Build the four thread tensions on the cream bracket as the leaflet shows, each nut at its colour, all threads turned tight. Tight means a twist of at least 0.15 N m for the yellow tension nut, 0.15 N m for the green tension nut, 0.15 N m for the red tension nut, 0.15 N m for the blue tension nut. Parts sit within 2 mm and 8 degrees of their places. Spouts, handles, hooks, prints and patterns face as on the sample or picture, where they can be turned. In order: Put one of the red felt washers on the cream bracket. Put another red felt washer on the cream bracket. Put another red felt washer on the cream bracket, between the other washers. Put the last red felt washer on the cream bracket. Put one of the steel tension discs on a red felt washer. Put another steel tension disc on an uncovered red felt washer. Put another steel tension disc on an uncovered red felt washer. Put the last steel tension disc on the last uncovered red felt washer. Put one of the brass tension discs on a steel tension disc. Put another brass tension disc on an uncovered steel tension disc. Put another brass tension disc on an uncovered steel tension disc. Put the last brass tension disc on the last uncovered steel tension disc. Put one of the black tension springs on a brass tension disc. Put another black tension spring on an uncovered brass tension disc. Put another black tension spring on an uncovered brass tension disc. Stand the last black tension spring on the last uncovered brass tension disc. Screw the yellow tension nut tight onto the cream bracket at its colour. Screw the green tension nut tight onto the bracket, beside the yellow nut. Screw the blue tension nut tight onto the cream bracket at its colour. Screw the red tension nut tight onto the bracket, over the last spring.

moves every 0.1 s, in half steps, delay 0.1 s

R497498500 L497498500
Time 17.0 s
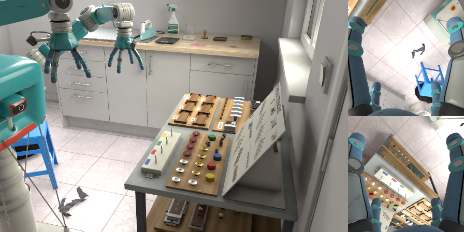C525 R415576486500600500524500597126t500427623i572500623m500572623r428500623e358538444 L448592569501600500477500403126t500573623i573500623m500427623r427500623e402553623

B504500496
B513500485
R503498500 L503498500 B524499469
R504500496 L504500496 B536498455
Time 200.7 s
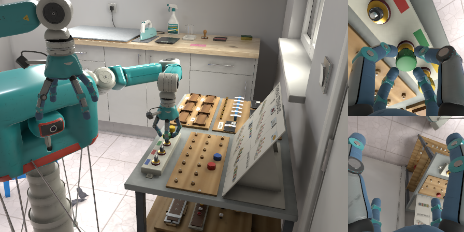C525 R437576419500600500566500575126t500427623i572500623m500572623r428500623e367539409 L494647520500600501401500483036t500524623i524500623m500475623r476500623e493602591

L499496501500392500500
L499498501501390499500
L499498501503390500500
L499498501501392501500
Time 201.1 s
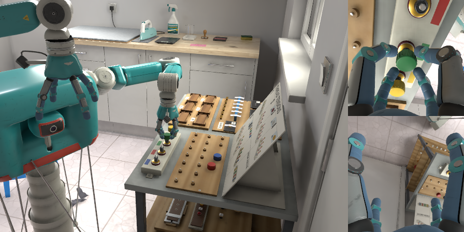C525 R437576419500600500566500575126t500427623i572500623m500572623r428500623e367539409 L494647520500600501445500416036t500524623i525500623m500475623r475500623e493601591

L499496501500392500500
L499496501501390499500
L499498499503392500500
L499498499503392500500
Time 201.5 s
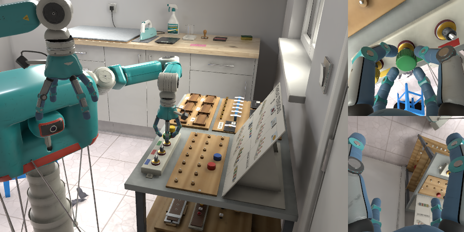C525 R437576419500600500566500575126t500427623i572500623m500572623r428500623e367539409 L494646520500600500523500403036t500524623i525500623m500475623r475500623e493600592

L499498501501390499500
L499498501501390499500
L499498501500392500500
L500496500501392501500
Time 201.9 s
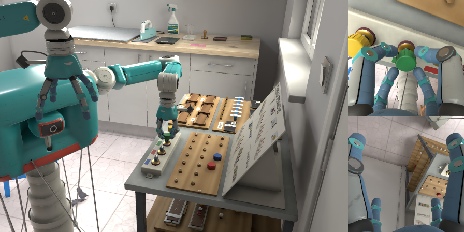C525 R437576419500600500566500575126t500427623i572500623m500572623r428500623e367539409 L494647520500600500587500451036t500524623i525500623m500475623r475500623e493599592

L499496501503390500500
L499498501503390500500
L499498501501392499500e499488499
L500498500501392499500
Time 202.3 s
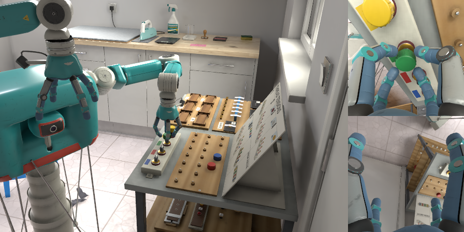C525 R437576419500600500566500575126t500427623i572500623m500572623r428500623e367538409 L494647520500600501595500530036t500524623i525500623m500475623r475500623e493598592

L500498500500392500500
L499498501501390501500
L499496501503398500500
L497496500501436499500
